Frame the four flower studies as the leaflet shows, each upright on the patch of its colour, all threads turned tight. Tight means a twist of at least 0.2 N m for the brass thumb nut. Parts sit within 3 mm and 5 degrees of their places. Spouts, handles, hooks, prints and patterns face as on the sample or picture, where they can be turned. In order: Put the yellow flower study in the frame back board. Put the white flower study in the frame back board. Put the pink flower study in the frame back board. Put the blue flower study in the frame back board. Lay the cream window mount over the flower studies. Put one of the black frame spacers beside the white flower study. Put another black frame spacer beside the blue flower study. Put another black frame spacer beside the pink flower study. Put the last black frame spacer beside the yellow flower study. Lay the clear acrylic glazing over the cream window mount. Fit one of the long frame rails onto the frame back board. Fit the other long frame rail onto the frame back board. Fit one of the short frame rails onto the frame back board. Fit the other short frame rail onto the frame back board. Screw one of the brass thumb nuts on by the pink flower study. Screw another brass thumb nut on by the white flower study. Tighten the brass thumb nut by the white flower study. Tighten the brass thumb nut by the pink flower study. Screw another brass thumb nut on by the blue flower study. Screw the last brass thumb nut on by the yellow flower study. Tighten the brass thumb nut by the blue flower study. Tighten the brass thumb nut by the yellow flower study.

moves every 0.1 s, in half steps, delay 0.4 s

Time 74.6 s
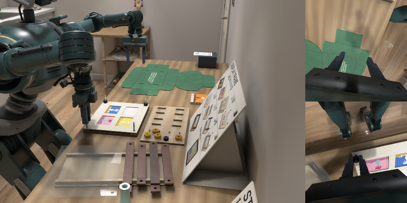C523 R435632517500600500515500599017e450545450 L476606626501600500401501516067e418566671

R500512500
R500512500
R500510500
hold
R500500500
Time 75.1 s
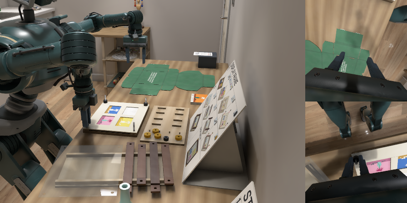C523 R435635517500600500516500599017e451546451 L476606626501600500401501516067e418566671

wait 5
R500500500500500500510
R500500500500500500506
hold
hold
hold
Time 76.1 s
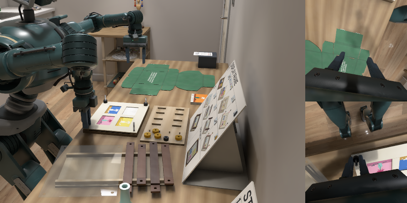C523 R435636517501600500516500599017e451547452 L476606626501600500401501516067e418566671

hold
R500480500
R502456500
R514436496
R529430491
R559454487
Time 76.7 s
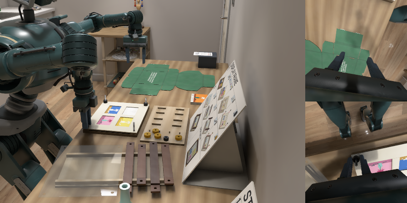C523 R435636517500600500516500599023e451547452 L476606626501600500401501516067e418566671

R586484481
R597500475500498502500e491512479
R599502474
R598500477
R600502476
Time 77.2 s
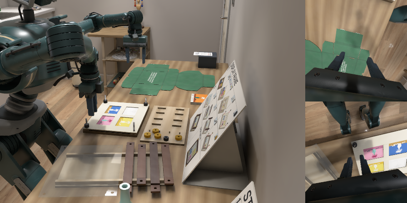C523 R445622515501600500515500599023e445540445 L476606626501600500401501516067e418566671

R599500474498498498500
R597500475
R598500477e515512518
R598502477e518512524
R598500477
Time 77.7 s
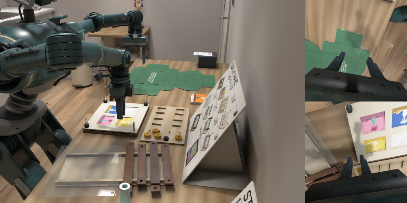C523 R472622508499600501515500599023e444545441 L476606626501600500401501516067e418566671

R596502477
R584516481500498498500
R565532486
R537538492
R512534498
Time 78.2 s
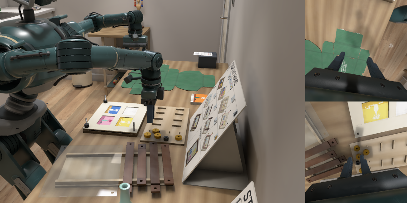C523 R501622500499600500514500599023e450551448 L476606626501600500401501516067e418566671

R502520500
hold
hold
hold
R498512500
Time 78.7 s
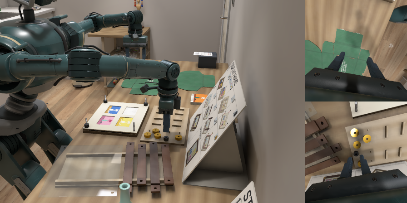C523 R510629498500600500513500599023e454557453 L476606626501600500401501516067e418566671

R498524502
R500528502
R500524500
R498522500
R500518500
hold
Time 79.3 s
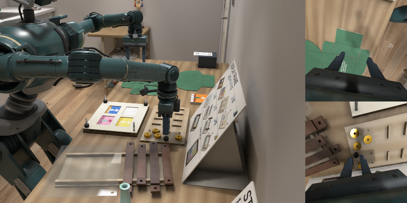C523 R510632498500600500513500599023e454558453 L476606626501600500401501516067e418566671

hold
R500500500
hold
R500500500500500500485
hold
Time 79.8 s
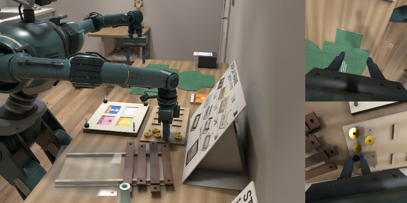C523 R510637498500600500513500599023e454561453 L476606626501600500401501516067e418566671

hold
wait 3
R500478500
R498454500
R488430504e491456491
R471422511500502500500e486448486
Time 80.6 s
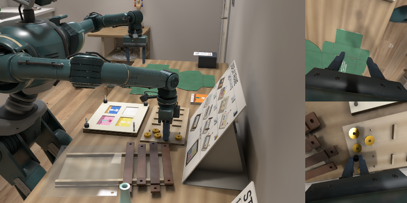C523 R510637498500600500513500599017e454561453 L476606626501600500401501516067e418566671

R441448521e480456477
R414482532500502502500e480470473
R404498535500502502500e482478476
R404502535e485480482
R422508530500502500500
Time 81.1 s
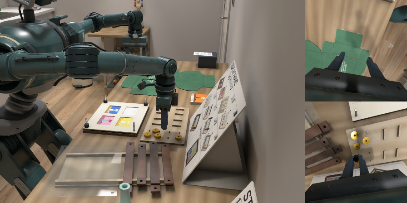C523 R507624500501600500514500599017e452553451 L476606626501600500401501516067e418566671

R448512520
R475508510
R492504503
hold
R500500500
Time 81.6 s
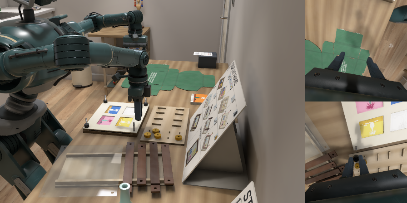C523 R484622508501600500515500599017e448546446 L476606626501600500401501516067e418566671

hold
R500504500
R500508500
R500512500
R502510502
R502510502
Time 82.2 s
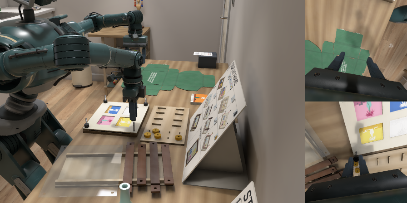C523 R480623510501600500515500599017e448547446 L476606626501600500401501516067e418566671

R500510500
R500512500
R500512500
R500510500
R500510500
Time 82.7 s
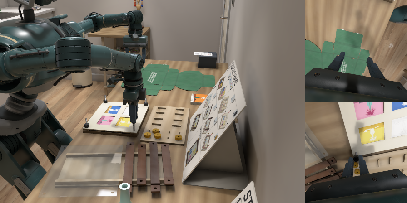C523 R481626510501600500515500599017e448548446 L476606626501600500401501516067e418566671

R500510500
R500510500
R500510500
R500510500
R500510500
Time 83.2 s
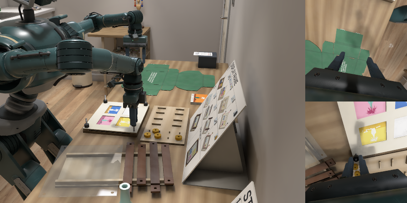C523 R481629510501600500515500599017e449550446 L476606626501600500401501516067e418566671

R500510500
R500510500
R500512500
R500510500
R500510500
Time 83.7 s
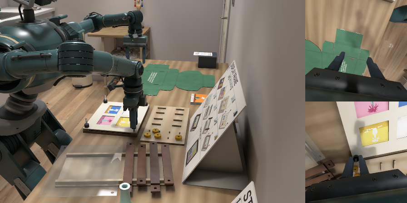C523 R481632510500600500515500599017e450551446 L476606626501600500401501516067e418566671

hold
hold
R500500500
hold
hold
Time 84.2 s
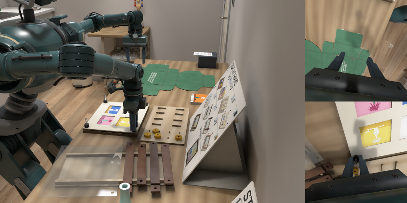C523 R481634510501600500516500599017e450553447 L476606626501600500401501516067e418566671

hold
hold
hold
R500500500502500500510
R500500500502500500506
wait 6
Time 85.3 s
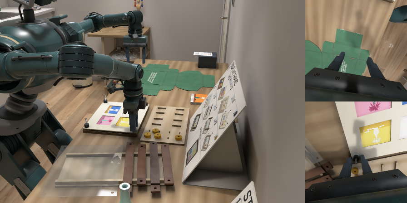C523 R481634510501600501515499599027e450553446 L476606626501600500401501516067e418566671

R500480500500500500537 L495502479500500500493
R498456498500502500500 L489504455500498500500
R496434484500506500500 L485506427500496500500
R489428469500512502500 L480510408500496500500
R481452440500524502500 L478510398500496500500
R473484415498536500500 L478510396498496500500
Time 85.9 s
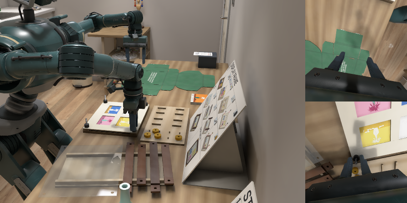C523 R481632510501600501516499599027e449550446 L476606623501600500401501515060e420564671

R469500404498540500500e436494429 L478510396498496500500
R467502402500540500500e428498430 L478510396498496500500
R467500404500540500500e425506433 L478510396498496500500
R467500402500540502500e422512439 L478510396498496500500
R467502402500540502500 L478512396498496500500
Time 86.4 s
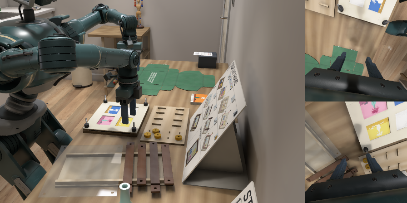C523 R475620495500600500537500593060e436545430 L470609597501600501401501512060e437549662

R469502404498540500500 L478512396498496500500
R469500404498540500500 L478510396498496500500
R469500404500540500500 L478510396498496500500
R467500402500540500500 L479510394500496500500e546480381
R467500404498540500500 L480510396500496500500e534484381
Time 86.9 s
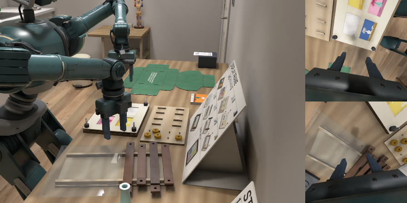C523 R467620471500600501566499575060e418548416 L465612572501600501400501508060e454538644

R469500404498540502500 L478510396498496500500e525494387
R469500404498540502500 L478510398498496500500
R468500402498540500500 L478508398498496500500
R469504406500538500500 L478510398498496498500
R471516416500534500500 L478510398500496498500
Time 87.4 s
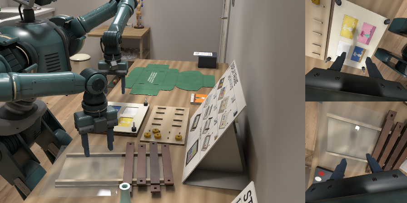C523 R459620444501600501589499545060e393557406 L459615544500600501400500505060e468532613

R477528433498528500500 L478510398500496500500
R488534461498516500500 L480510398498496500500
R496534488 L480514400498496500500e476520409
R500520500 L482524414498496500500
L485534429
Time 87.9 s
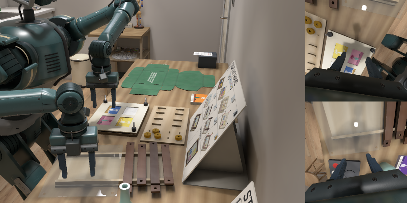C523 R450622419501600501599499510060e376567405 L452617516501600501400501501060e470534583

L492538459
L498534486
L502522500
hold
hold
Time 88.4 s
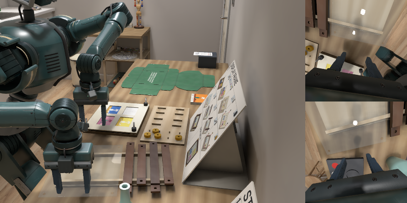C523 R448628414501600500600499503060e374568405 L447623491500600500400500497060e464542559

hold
R501518504 L501518494
R501536508 L500536490500498500500
R501542506 L500540490e502534486
R501536506 L501536492e507542491
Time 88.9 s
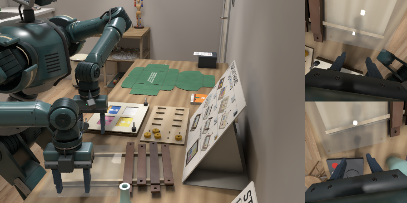C523 R449628414501600500600499503060e374568405 L446628489500600500400500497060e464544557

R499526508 L499528492e505538493
R499516508 L499518492500500498500e503530495
R500508510 L500508490e501522496
R500502510 L500502490e499516494
R500502510 L500500490e499512496
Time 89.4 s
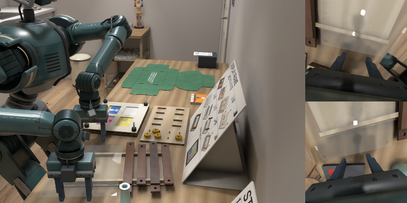C523 R449637415500600500600500503060e375568405 L447637487500600500400500496060e465551554

Le500506498
hold
hold
R500482510 L500480490
R500462510 L500460490
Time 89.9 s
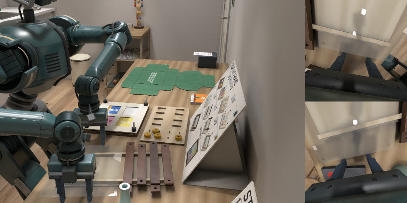C523 R449638416501600499600499503060e376568405 L447638486501600501400501496060e465557553

R500442516 L501440496
R500432528504502499500 L503430508
R505446556504504499500 L512444537496502501500
R507468586504504499500 L518466566496504501500
R511484608504506501500 L522482588494506501500
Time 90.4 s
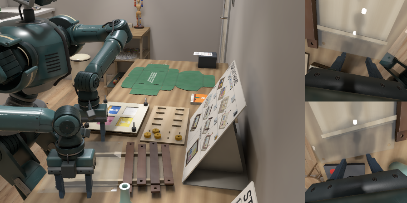C523 R449633417500600499600500503060e375568405 L447633486501600502400501497060e465555554

R510494614504506501500 L523490594494506503500
R510496616504506499500 L523496594496506503500
R510498616504506499500 L523498596498506500500
R508498616506506499500 L523496596496506501500
R510498616506506499500e588466521 L523496596496506501500e502486607
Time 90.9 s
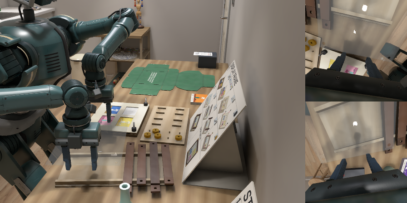C523 R451623437500600498600500499060e383563405 L452623506501600501400501501060e473546574

R510498616506506499500e596464530 L523496596496506501500
R510498614504506499500 L523496594496506501500
R510498616504506499500 L523496594496506501500
R510496616506506497500 L523496594496506501500
R512496616506506497500e595476566 L523496594496506501500
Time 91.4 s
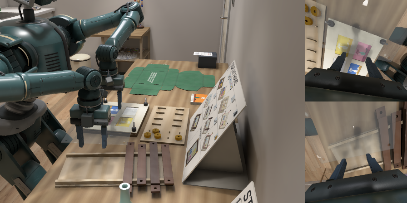C523 R453623465500600498600500493060e406555409 L458623535501600502400501507060e475543603

R512498616506506499500e593478577 L521498594496506501500
R511498612506506497500 L520498590496506501500
R509500600506506497500 L518500578496506503500e444514584
R509510571 L512512551
R506520541 L505522521498502500500
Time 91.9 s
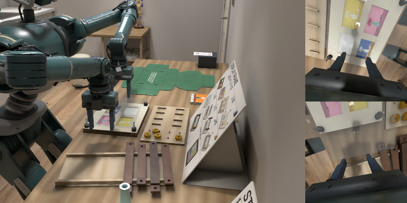C523 R455623491500600498599500488060e428550422 L464623560501600501401501512060e468545628

R505516521 L500516502
R504504514
hold
L496498490
hold
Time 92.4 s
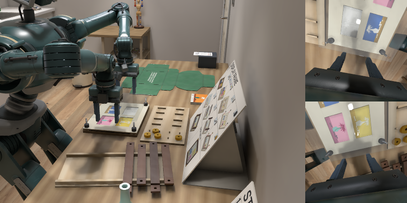C523 R457627507500600498599500484060e443549438 L468627576501600502401501516060e457549646

R504502510 L496504490
R504506510 L498508490
R504508510 L498510490
R504508512 L498508490
L496504490
hold
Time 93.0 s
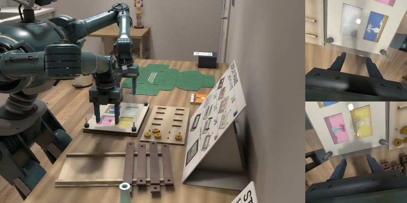C523 R457628508500600498599500485060e444550438 L468628576501600502401501515060e457550646

hold
R504508510 L496508490
R504518510 L496518490
R504520510 L498520490
R504516510 L498518490
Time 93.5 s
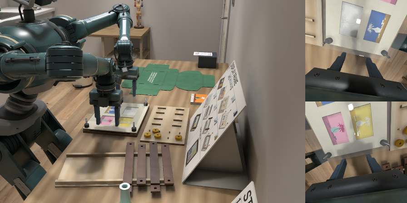C523 R457629508500600498599500485060e444551438 L468629577501600502401501515060e458551646

R503510508 L499512492
R503504506 L497506494
R500500500 L498500500496500501500
R499498494 L499498506
R501498492
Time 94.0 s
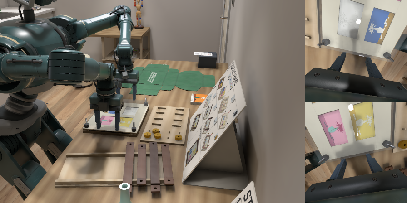C523 R457634508500600499599500485060e445554439 L468634577501600502401501515060e459553645

hold
hold
hold
R500480500500500500469 L500480502
R502460498e492474499 L501458504
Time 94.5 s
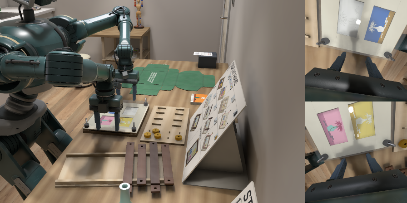C523 R457634507501600500599500485060e444554437 L468634577501600500401501515060e458554647

R506442487e480464487 L503436518
R515436469498496500500 L506428538
R530458443498492502500 L510440563
R541486425500490502500 L513460583
R546500416500490500500 L516470593
R547502414500490500500 L517472597
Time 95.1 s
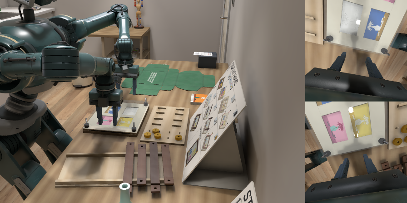C523 R458625504501600500599499485035e440548434 L469624580501600500401501515060e451550653

R545502414500490500500 L515472597
R545502414498488500500 L515472595
R546502416498488498500e473504480 L516474591
R543504423500490498500 L516476587
R528516447500494500500 L510482565
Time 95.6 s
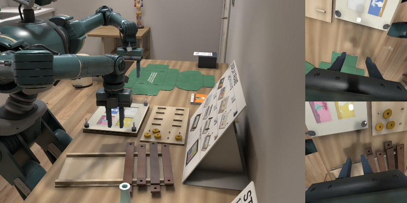C523 R468621486500600501600500493029e430550423 L472614601501600499401501515060e433557666

R514528474 L506490540
R507520491 L505496519
L503498508
R498500500500498498500
hold
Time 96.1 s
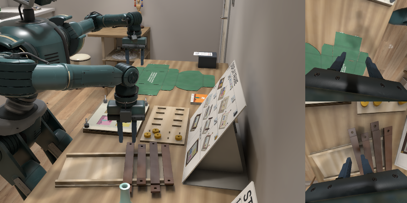C523 R479623465500600501600500502029e423553418 L475607624501600499401501515060e418566671

hold
R502518502
R502536502
R500542500
R500536500
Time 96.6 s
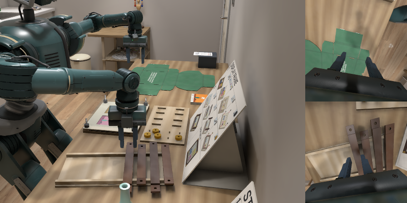C523 R480625464500600500600500503029e423555417 L476606626501600500401501515060e417566672

R500528500
R500522500
R500512500
hold
hold
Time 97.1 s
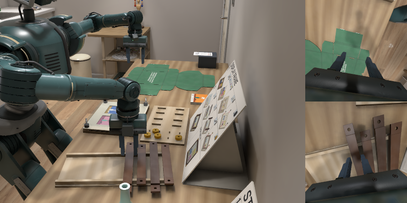C523 R480633464500600500600500503029e424558418 L476606626501600500401501515060e417566672

R500500500500500500484
hold
hold
hold
hold
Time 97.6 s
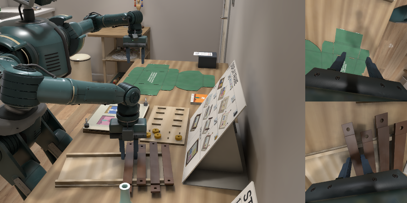C523 R480636464501600500600499503026e425559418 L476606626501600500401501515060e417566672

hold
R500478500
R498454502
R494432513e494466503
R489426530498502500500
R477450558498504502500
R464482582500506502500
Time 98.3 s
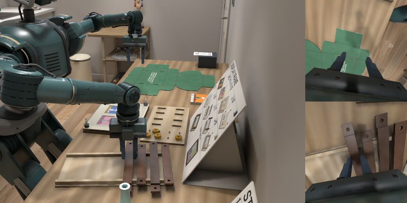C523 R480635464500600500600500503025e424559418 L476606626501600500401501515060e417566672

R460498595500506500500
R459500598500506500500
R458502596502506500500
R458502596502506500500e551486555
R460500595500506500500e552480563
